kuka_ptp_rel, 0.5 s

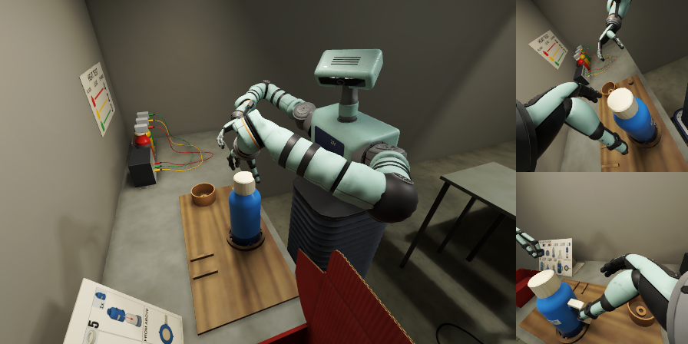R joints 70 96 -51 134 -103 29 -98, 446 -141 310, -1 83 -56, 100 0 -1, 73, tips 12 -4 105, 18 82 105, 4 82 105. L joints 101 69 -65 95 151 -85 10, 478 122 342, -19 -7 -98, -35 94 0, 81, tips 13 11 103, 18 -89 104, 3 -90 105. Torso joints 223. Base. Camera 639 661 707, -29 -79 -54, -94 34 1

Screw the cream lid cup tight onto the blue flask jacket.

R: PTP_REL {A1 0.05, A2 -0.06, A3 0.00, A4 -0.01, A5 -0.06, A6 0.08, A7 0.04}
L: PTP_REL {A1 -0.48, A2 13.38, A3 -4.67, A4 4.83, A5 -3.20, A6 13.64, A7 21.13}
